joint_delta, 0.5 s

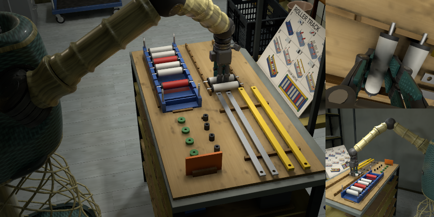R joints 125 12 29 85 -39 -53 50, 848 -109 39, -1 0 -100, -27 -96 0, 31. Torso joints 628. Base. Camera 12 -1339 989, 33 73 -60, 89 -45 -5

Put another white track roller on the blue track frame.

R508500501500505492497470 B500500500
